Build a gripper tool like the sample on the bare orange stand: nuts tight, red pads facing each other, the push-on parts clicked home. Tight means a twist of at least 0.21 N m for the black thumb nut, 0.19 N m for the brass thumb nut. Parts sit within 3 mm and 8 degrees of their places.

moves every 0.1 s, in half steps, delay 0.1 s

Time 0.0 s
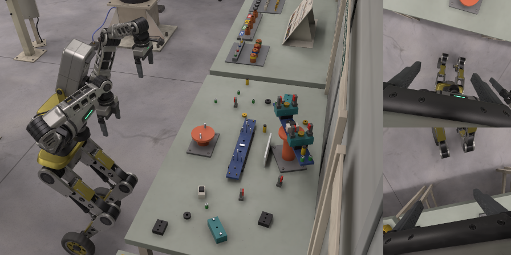C540 R400782591500600500531500595110e347743545 L436751651500600500470500405110e392731697

hold
R500496500 L500496500
R500482500e500482500 L500482500e500482500
R500466500e500464500 L500466500e499464502
R500454500e500456500 L500454500e500456500
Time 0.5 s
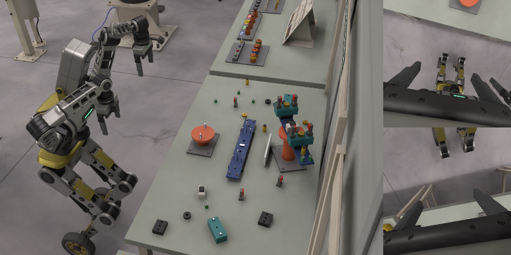C540 R400779591500600500531500595110e347741545 L436748651500600500470500405110e392729697

R500448500e500456503 L500448500e494456488
R500452500e500458503 L500452500e490456486
R500460500e500460500 L500460500e498460499
R500462500e500460500 L500462500e502460501
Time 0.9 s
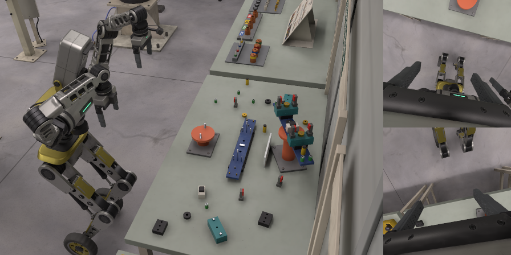C540 R400769591500600500531500595110e347732545 L436737651500600500470500405110e391719695

R500460500e500460500 L500460500e498460499
R500464500e501460498 L500462500e507462507
R500474500e501464496 L500474500e508464516
hold
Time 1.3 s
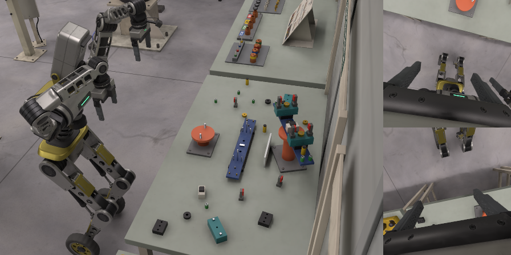C540 R400760591500600500531500595110e347723545 L435728651500600500470500405110e391711696

hold
hold
hold
hold
B501500502
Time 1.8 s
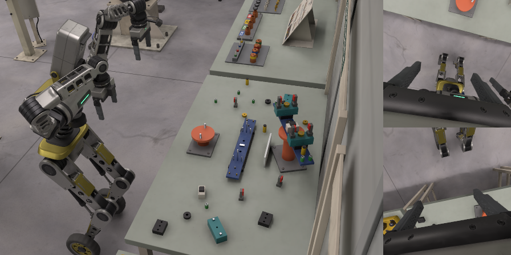C540 R400760591500600500531500595110e347721545 L436728651500600500470500405110e392708697

B504500511
B510500526
B517501542
L503502502 B523501555
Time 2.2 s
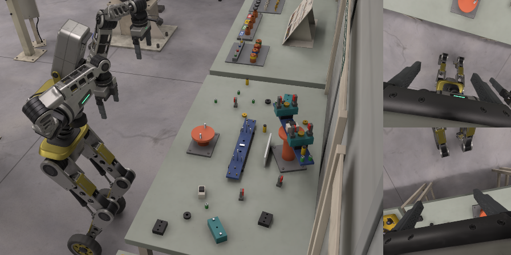C540 R403760593500600500527500596110e353721545 L437728654500600500473500404110e392708698

R503500502 B526501562
B526501564
L499498502 B524502561
L499498502 B521502552
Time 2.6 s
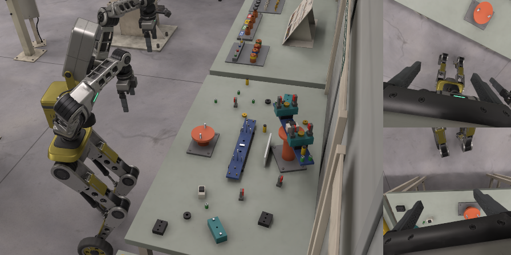C540 R423760604500600500509500600110e382720547 L445728671500600500491500400110e392708706

B516501539
R498500499 L500500497 B509500523
B504500508
R497500498 B510500500
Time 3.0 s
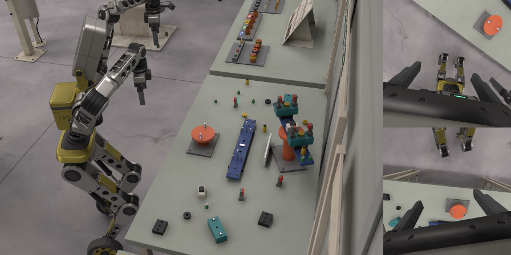C540 R435760614500600500497500600110e401720553 L448728683500600500504500400110e391708711

B523500499
B537500500
B549500500
B556500500
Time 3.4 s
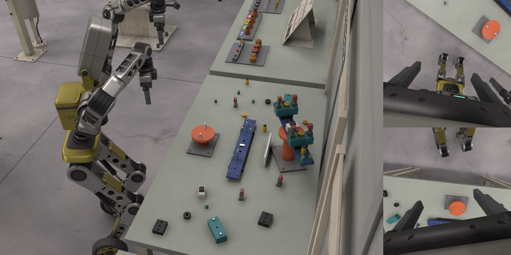C540 R443760615500600500497500600110e410721553 L457728683500600500504500400110e400708711

B560500501
L501500498 B559500501
B556500501
B548500500
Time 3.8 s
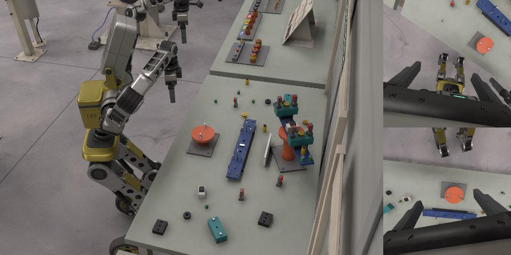C540 R470760616500600500497500600110e436721554 L483728684500600500504500400110e426708712

B538500500
B526500500
R496498499 B513500500
B505500494
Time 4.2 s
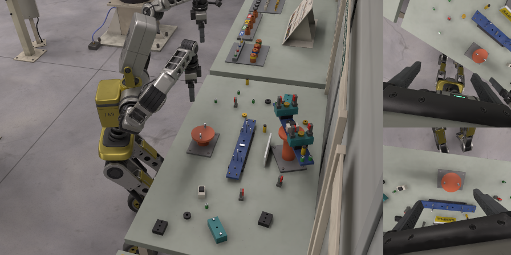C540 R488760616500600500497500600110e454721554 L501728685500600500504500400110e444708713

B507500481
B515499464
B523499449
L505502496 B528499439
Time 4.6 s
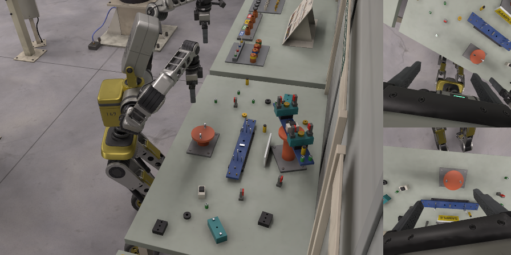C540 R489760612500600500502500600110e452721552 L506728679501600500498500400110e452708710

R500500497 B530498435
B529498437
B526499444
B520499455
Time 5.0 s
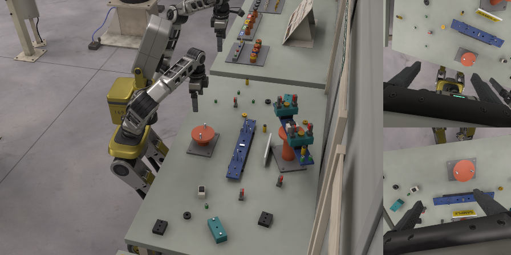C540 R494760595500600500522500598110e446721544 L524728659500600500479500402110e476708700

B513499470
B505500487
R500500503 L498500503
hold
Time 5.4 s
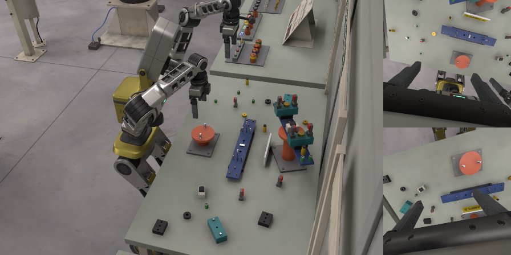C540 R495760587500600500531500595110e442721541 L531728647500600500469500405110e487708693

hold
L501500498
R500500500
hold
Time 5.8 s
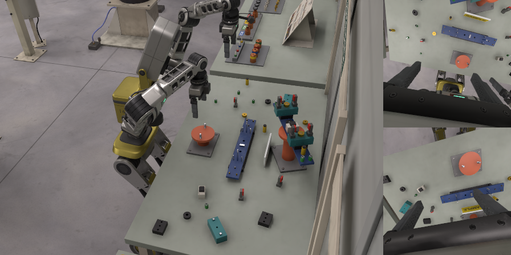C540 R495760588500600500531500595110e442721541 L531728648500600500470500405110e487708693

hold
hold
R496502482500500500460 L503512485500498500466
R490506459500502500460 L508530469500494500500e522510496
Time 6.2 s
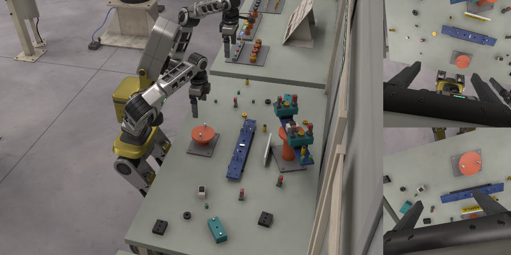C540 R495760587500600500531500595110e442721541 L531728647500600500470500405110e487708693

R484522427500506500460 L513562450500482500500e539518504
R479540406500510500478 L518588444500468500500e550526506
R476558399500516500500 L516604443500454500500e550528502
R477572402500520500500 L514610446500442500500e542524496
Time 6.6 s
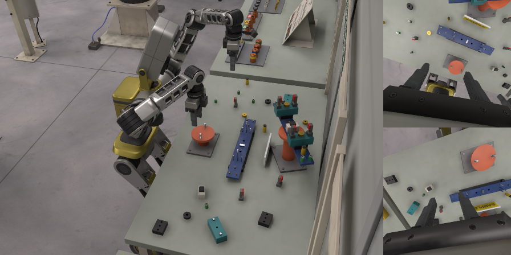C540 R491766570500600500536500593048e435728531 L534744637500600500488500401076e494712693

R479582409500520500500 L512612452500438500500e540524492
R480588412499520502500e463590449 L511614454498438499500e538526485
R480590414499520502500e463594456 L513614455498438499500e538530481
R482592416500520500500e456586469 L511614457500438500500e531528471
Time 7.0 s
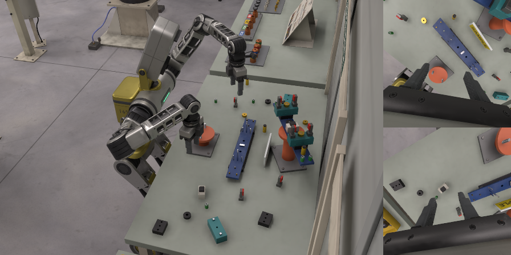C540 R486785550500600501551499586048e425745519 L537769626500600500534500406076e504718691

R482592418498520499500 L510616458499438502500e527528463
R481594420497520500500 L512616459498438499500e532536462
R481594420499520502500 L514616460498440499500e540548462
R481594420500520500500 L512614459500440500500e539552456
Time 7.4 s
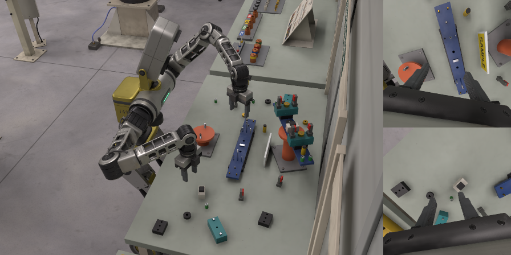C540 R482806532500600500563500577048e415764514 L539795616500600500573500432076e511725683

R483592421498520499500 L510612458500442500500e535558454
R484584427498516499500 L509604460498450499500e531562456
R487562442500510500500 L509580470498468499500e527554470
R491538461 L507550480498484499500e517536480
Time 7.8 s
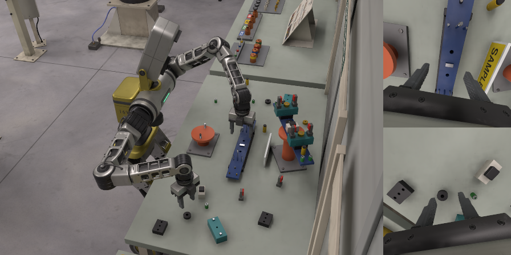C540 R478825515500600501573499568048e407777514 L541819608500600500594501465076e519738673

R496516482497502500500 L504524491
R499504494 L501508498
hold
hold
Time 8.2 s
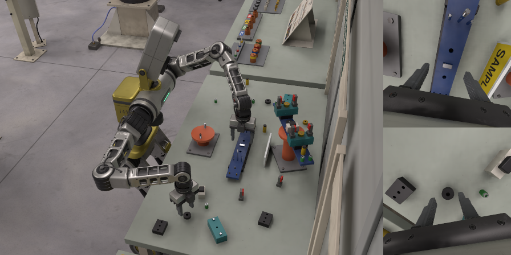C540 R477829512500600500574500567048e405779514 L542824606500600500595500469076e521743670

L500514500
L500532500
L500542500
L502540501
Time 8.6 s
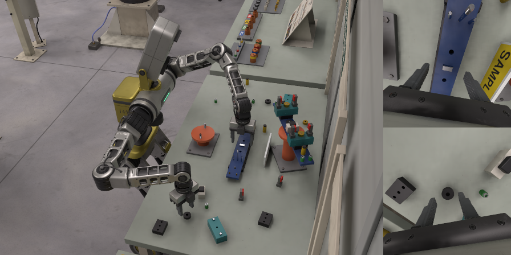C540 R477829512500600500574500567048e405779514 L542828606500600500595500469076e522744669

L502530501e512524501
L500518500e512522504
Le506512502
L500500500500500500460
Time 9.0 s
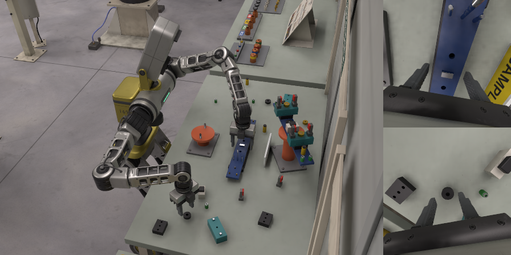C540 R477829512500600500574500567048e405779514 L542834606500600500595500469076e524749669

L500498500500500500460
L500500500500500500460
L500500500500500500490
L500500500500500500490
L500500500500500500490
L500498500
L500484500
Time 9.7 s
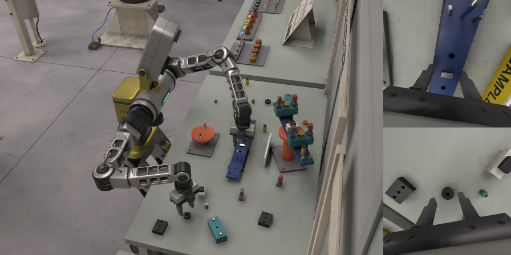C540 R477829512500600500574500567048e405779514 L542834606500600500595500469056e524750669

L494462501
L479428505
L456406513
L429412523
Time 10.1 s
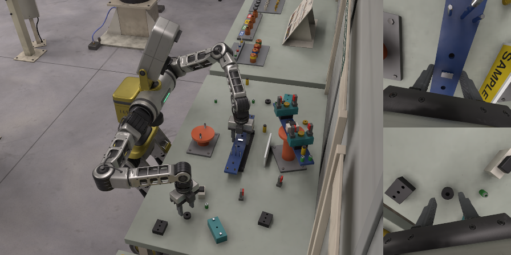C540 R477829512500600500574500567048e405779514 L539824607500600500595500469056e523745672

L406432531
L394452535e464438533
L390466534e461444526
L391480535e465456522
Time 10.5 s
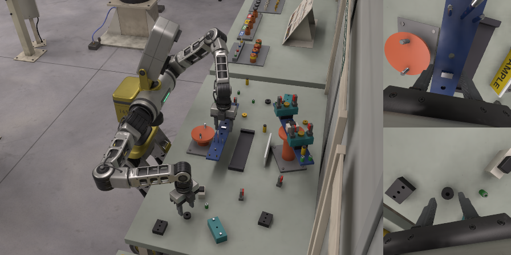C540 R477829512500600500574500567048e405779514 L518811614500600500595500470056e516731680

L398490535e467464516
L423496526
L450498516
L477498505
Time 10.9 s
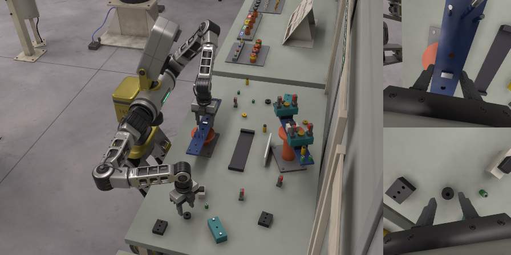C540 R477829512500600500574500567048e405779514 L499809620500600500595500469056e509723684

L494498501
hold
hold
R503516500 L498506499
R504532498 L500516497
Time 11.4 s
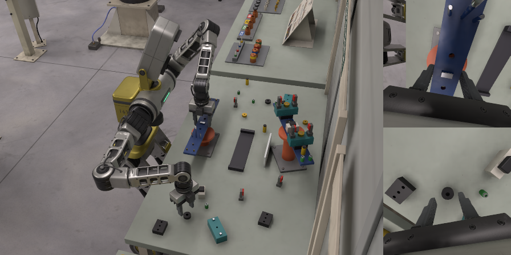C540 R477829512500600500574500567048e405779514 L497810621500600500595500469056e508722684

R504542498 L500520497
R501540498 L498516499
R500530500 L500510500
R499516502 L500506500
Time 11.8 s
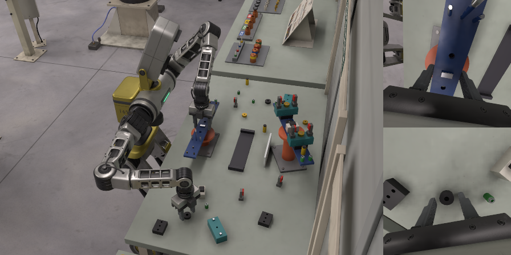C540 R478837511500600500574500567048e406778514 L497814620500600500595500470056e509723682

R500506500
R500502500
hold
hold
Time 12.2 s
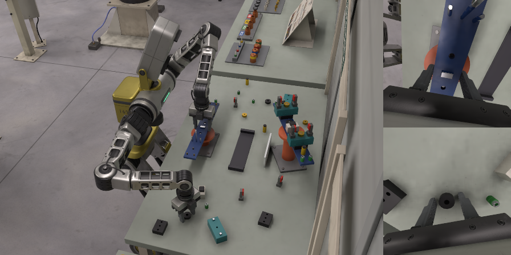C540 R478839511500600500574500567048e406778514 L497816620500600500595500469056e510724681

R500500500500500500460 L500512500
R500500500500500500460 L500526500
R500500500500500500460 L499524502
R500496500500500500490 L500512500
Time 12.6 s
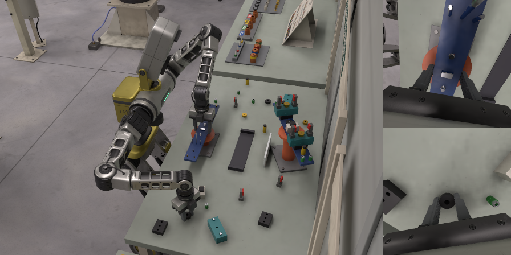C540 R478839511500600500574500567030e406778514 L497820620500600500595500469056e510725679

R502480501501500498490
R507460505500498500490 L500502500500500500516
R520438527500490500500
R537420551500482500500e539466491 L499498502
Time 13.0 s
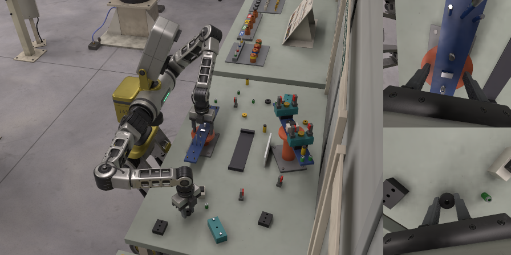C540 R479833513500600500573500568030e407778514 L497821620500600500595500469072e511725678

R544424576500470500500e550458492 L499480502
R543438595500460500500e562456495 L503462500
R540448605500454500500e564450499 L514450500
R538456611502454501500 L534452504
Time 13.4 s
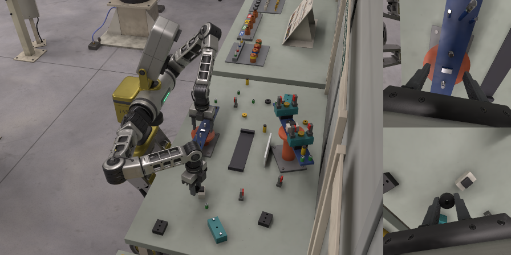C540 R489817531500600499553500585030e417769513 L498815620500600500595500469072e510724680

R537462613502454501500 L568468522
R535470616502454501500 L599488541500500500476
R531476618501454498500e583448528 L612506556e527528566
R527478620501454498500e585448536 L612514563e522530562
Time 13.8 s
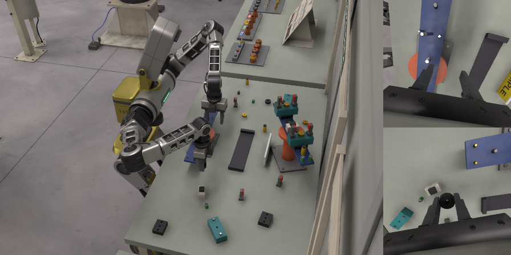C540 R496810556499600499520501598030e435757515 L514810626500600499595500469048e513726691

R522482621501454498500e589452544 L609520568e520534561
R518488623502454501500e589460551 L608522572e523546563
R510494623502454501500e587466560 L606524576e525558565
R503500623501454498500e583472567 L602526578e523566563
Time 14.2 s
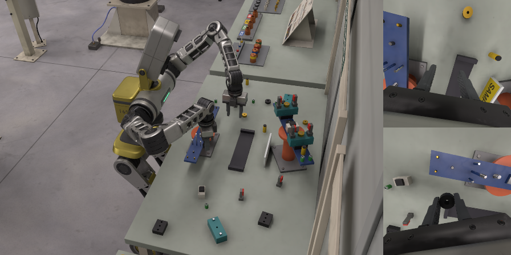C540 R500806583499600499485501599030e454747525 L539814642499600500595501469048e519735706

R487508618501458498500e574478568 L598526580e515558555
R475514607503464500500e563482567 L595526583e509554546
R472514576503476500500 L592524588e507552542
R476512544500490500500 L588526590
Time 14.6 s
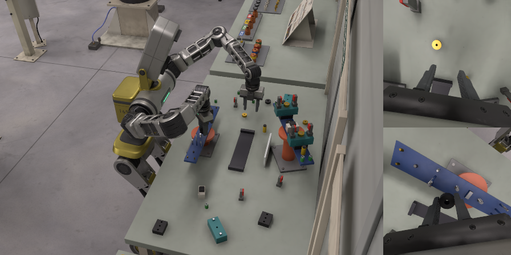C540 R497808608500600500456500590030e471741540 L560820660499600499595501469048e522748718

R487508518500498500500 L583526594
L579524599
L570522602
L557518600
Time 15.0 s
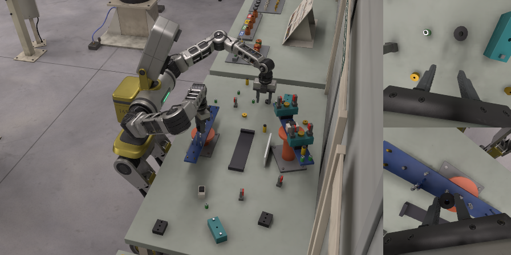C540 R494810611500600500454500589030e474740544 L578826682499600500595501469048e523757725

R500500500 L539512577501500498500
L523506551
L510502524
hold
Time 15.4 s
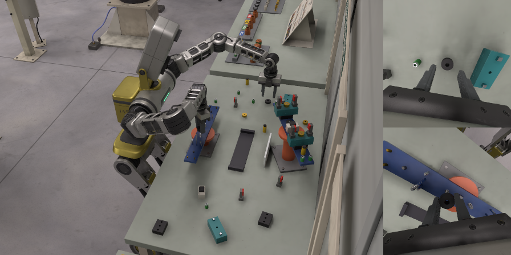C540 R494810611500600500454500589030e474740544 L586828697500600500595500469048e522762729

L500500500
hold
R500502500
R498510499
R498520499
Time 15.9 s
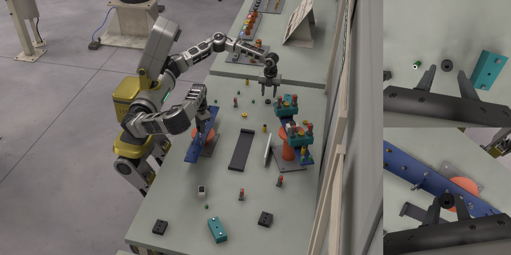C540 R494810611500600500454500589030e474740544 L586828697500600500595500469048e522762729

R498522499
R500518500
R500514500
R500512500
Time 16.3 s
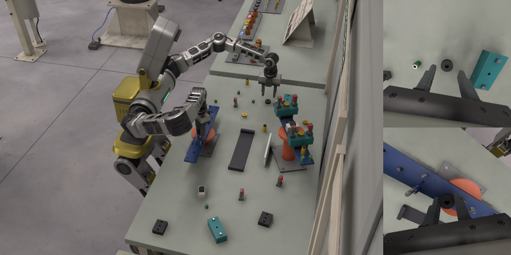C540 R494815611500600499454500589030e475742544 L586828697500600500595500469048e522762729

hold
hold
hold
R500506500
R500510500500508500500
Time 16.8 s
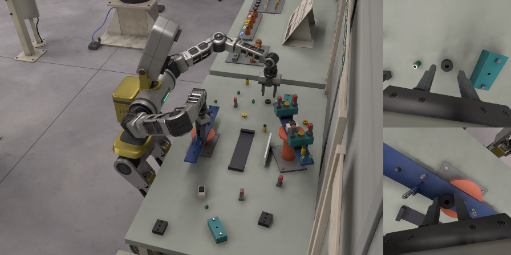C540 R494816611500600500454500589030e476743544 L586828697500600500595500469048e522762729

R500508500500548500500
R501502498500588500500e490478507
R501500498500606500500
R501500498500612500500e486468512
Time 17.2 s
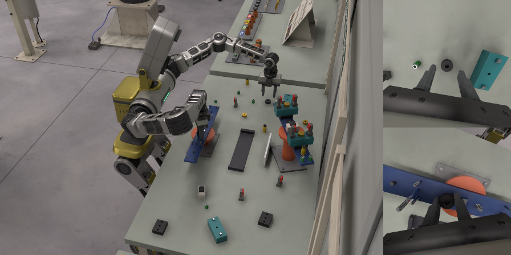C540 R494817611500600500487500599030e475741545 L586828697500600500595500469048e522762729

R501500498501612498500
R501500498498612499500e486466517
R501500498500612500500
R501500498501612498500e482464522
